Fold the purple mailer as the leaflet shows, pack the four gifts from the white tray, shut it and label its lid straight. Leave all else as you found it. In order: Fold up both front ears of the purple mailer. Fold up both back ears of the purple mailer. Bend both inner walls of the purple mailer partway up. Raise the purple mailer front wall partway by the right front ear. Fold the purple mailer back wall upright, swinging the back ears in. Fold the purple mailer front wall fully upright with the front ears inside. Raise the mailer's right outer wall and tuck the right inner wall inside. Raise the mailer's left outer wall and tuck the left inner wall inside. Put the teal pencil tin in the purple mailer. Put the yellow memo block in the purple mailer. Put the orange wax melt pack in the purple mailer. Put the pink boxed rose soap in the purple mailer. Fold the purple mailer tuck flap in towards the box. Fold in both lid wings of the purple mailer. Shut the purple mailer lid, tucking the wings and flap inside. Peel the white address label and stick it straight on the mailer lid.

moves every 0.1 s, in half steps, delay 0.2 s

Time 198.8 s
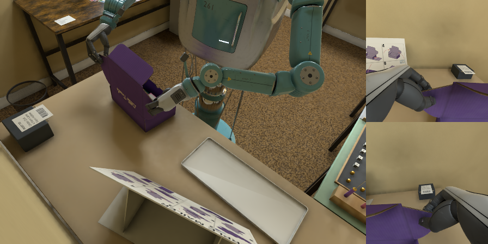C550 R433653452530571436409500458000t515539624i521551625m504555625e459625564 L484652395438571535549500587005t515464625i521444625m504445625e599618397

Lt500499500i500502500
Lt501492498i500503498m500502499
Lt502485495i500506497m501505498
Lt502482493i499508496m501506497
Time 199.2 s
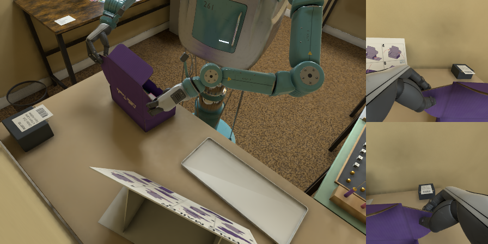C550 R433653452530571436409500458000t515539624i522551625m504555625e459625564 L484652395438571535549500587004t515465624i521448625m504445625e599618397

Lt502484494
Li499508497m500507497
Lt502486495i500508496
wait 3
R507500503500516500500t503517494i498489496 L503500506500484500500
R511500506500532500500 L508500511500470500500e496532523
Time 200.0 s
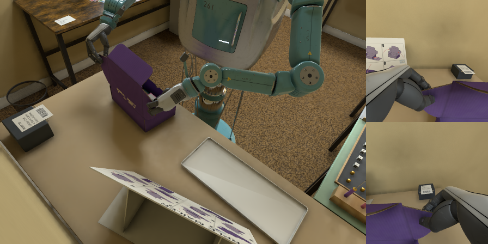C550 R432653452530571436409500458000t515539624i522551625m504555625e459625564 L484652395438571535549500587000t515461623i521449624m504446625e599618397

R513500508500540500500 L511500514500462500500e490538528
R515500508500540500500 L509500515500460500500
R521500507500540500500 L507500519500460500500
R527502506500538500500e579546461 L507500527500460500500
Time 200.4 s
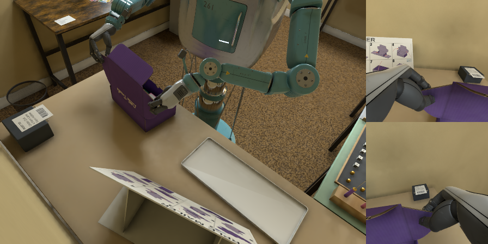C550 R434653452517571431403500476000t515539624i522550625m504556625e469635561 L485653396433571524533500594000t515461623i521449624m504445625e598623400

R533502505500536500500e576538459 L508500533500462500500
R537502502500534500500t505516494i498489495m501491496e576534457 L504500538500466500500i499507497m501509495
R540500495500528500500e568526458 L497500541500474500500
R540500487500518498500t505515494i497487494e553518463 L491500544502482502500
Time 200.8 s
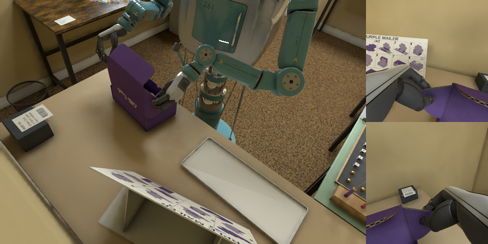C550 R437653454497571429400500503000t514540624i522551625m504557626e485644553 L487653399430571503505500600000t514460623i521449624m504444626e593631409

R537500482500510498500i497486493m500494497e526512471 L485500541502488500500i500510496m500507497
R535502478500506500500t503515494m500497498e503508479 L480502538500494500500
R532502472500504500500i498486494e498506478 L475502535500498500500m500503499
R530502473t501516493m500501500e494504479 L477502532500500500500
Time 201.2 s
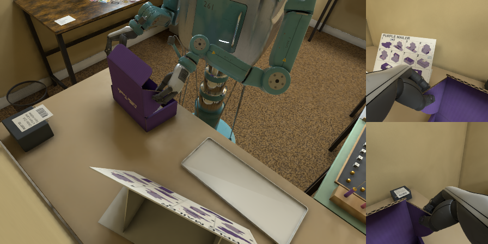C550 R444652453486571431402500520000t516540624i521553626m504552624e496648546 L487652406430571492489500599000t516460623i520446624m505448623e586635416

R523502478t500515494m500499500e492502487 L480502528502502500500
R514506486500496498500e493502495
Rt498512496m501496499 Lt496488496i499514495
hold
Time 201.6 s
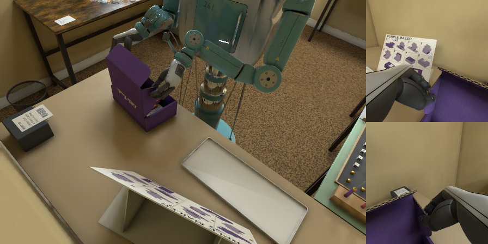C550 R448652450482571432403498524000t519541623i518558627m504553624e495649542 L485652410431571488483501599000t519460623i521442626m505448624e580636419

hold
Rt497512495m500495498
Re453492510 Lt495489495i500516494
Re410482517
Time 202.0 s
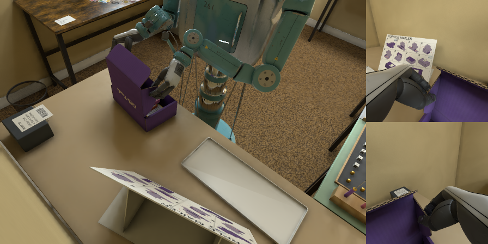C550 R448652450481571432403498525000t519541624i518558627m504553624e495649542 L484652410431571487483501599000t519460623i520442626m505447624e580636419

R509506490t496512495e389472514
Re390464508
Re395458501 Lt494489496
Rt495512495i502480492m501495497e402454494
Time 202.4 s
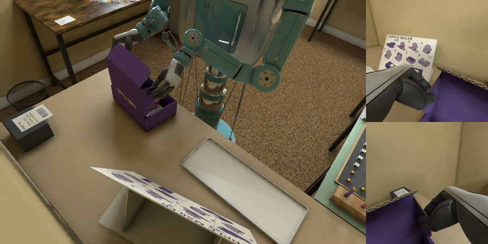C550 R448652450481571432403498525000t518540623i518558627m504553624e481646544 L484652410431571487483501599000t519460623i521442626m505447624e580637419

Re407450489
Re414448484 Lt493489495
Rt498516494i496482493m500499500e424446480 Lt499486494i499516494
Re431446477
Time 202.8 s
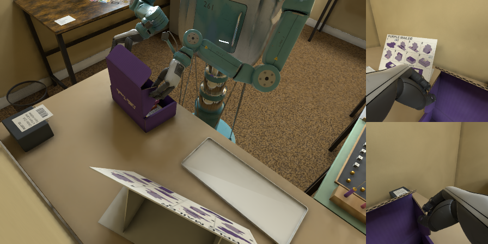C550 R448652450481571432403498526000t520540624i525558627m505551623e461638543 L484652410431571487483501598001t518460623i521441626m505447625e580637419

Re437446476
Rt497514494m500497498e443446473
Re449446472
Re455446471
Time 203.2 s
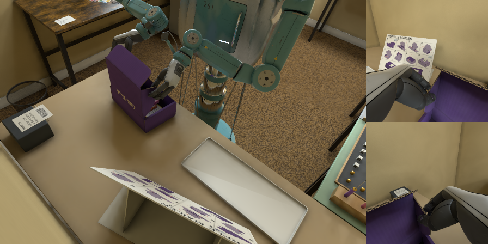C550 R448652450481571432403498525000t520541623i521559627m504553624e447627538 L484652410431571487483501599001t519459623i521440626m505446625e580636419

Re461448470
Re464450469
R507502493e474462478 Lt497487495
Rt496513495m500496498
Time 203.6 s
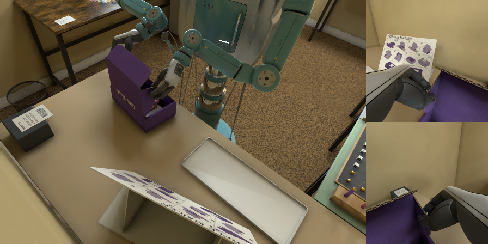C550 R449652450481571432403498525000t520541623i521559627m504553623e438617531 L484652410431571487483501599001t519459623i521440626m505446625e580636419

hold
hold
R502502502499482496500t498507498i500490497m500498499 L499502506502518502500t498494498i499509498m500503499
R496502513499472496500t501500500i500499500m501500500e490468564 L508502497502528502500t500500499i500501500m500501500
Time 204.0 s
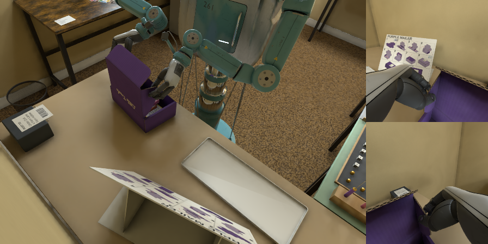C550 R448652450481571432403498525000t519541623i521559627m504553623e435613528 L484652410431571487483501599001t519459623i521440626m505446625e580637419

R489500518499464496500t501499500i500501500m500501500 L512502490502532502500t500501500i500499500m500499500
R481498519500460498500t500499500i500502500m500502500 L515500483502534500500t500501500i500498500m500498500
R472488525500460500500t500498500m500503500 L518496475502538500500t500502500i500498500m500497500e562470447
R469478534502462500500t500497500i500502499m500503500 L521488468502540500500t500503500i500497500m500496500e565458442
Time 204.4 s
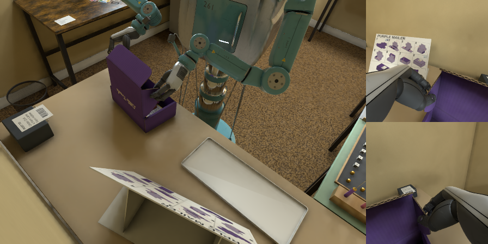C550 R447652452495570429400500507002t520540624i521561628m504553623e433607538 L486652409429571499499500600003t519461623i521439627m505446625e587635415

R470466539502464500500t498490500i500509499m500509501 L531474466500538500500t498510501i500493499m500490500e570450444
R472460539500464500500t497484501i500513499m500514502 L537460467500538500500t497516501i500489499m500487500
R475466531503464504500t496480501i500515499m500518502 L533460468498538498500t497520501i500486499m500486500
R479474520504464510500t497479501i500515499m500515501 L525464469494536499500t498521501i500484500m500482501
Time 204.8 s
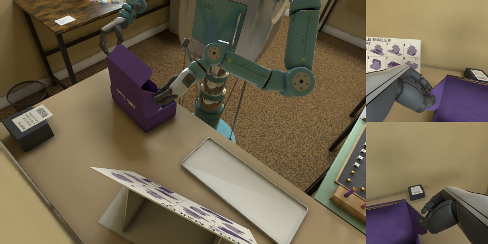C550 R442647459514571431402499480014t519534624i521566627m504560624e433588556 L492649403432571518526500597015t518467624i521434626m504438625e600627404

R483482507506466513500t498480500i500515499m500516500 L512474476488534498500t499520500i500484499m500480500
R486488498507468517500t499487500m500515500 L501484482483534495500t499512500i500489500
R488494492507470519500 L494492487481534493500
R488496488508470521500 L490496488479532493500t500502500
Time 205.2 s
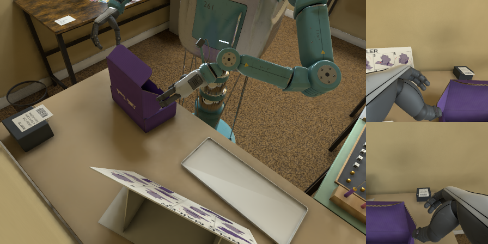C550 R438642463525575439411494456058t515509625i521585625m504581626e437574566 L496642398440574530550506586060t516491625i521415625m504416625e610616396

R489498486508470523500 L486498490477530494500t500501500e487462480
R491500485508472523500 L485498492477530496500e483462481
R491502485508472523500 L483500495477530496500
R493502483508472523500 L483502495475528494500
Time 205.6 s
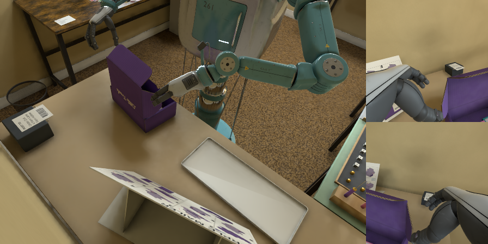C550 R436641461525582449424483437068t515505625i521588625m504589626e437574566 L494641396451581531569515571068t515495624i521411626m504411625e609608391

R493500483508472523500 L483502493475528494500
R493502483508472523500 L483502493475528494500
R493502483508472525500 L483500495477530494500
R491502483508472525500 L481502495475530494500
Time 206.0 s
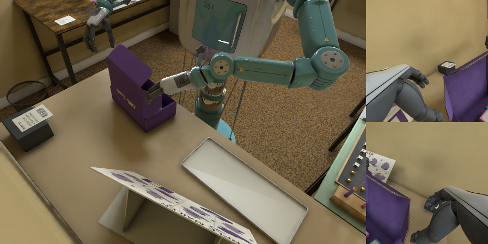C550 R434642458520589458442476422068t515505625i521588625m504589626e436576563 L491642394460588525583523551068t515495624i521411626m504411625e604601388

R491502483508472525500 L481502493475528494500
R493502485508470525500 L483502495475528494500
R493504485508470525500 L483502497475530494500
R495504483508472523500 L484504499475530494500
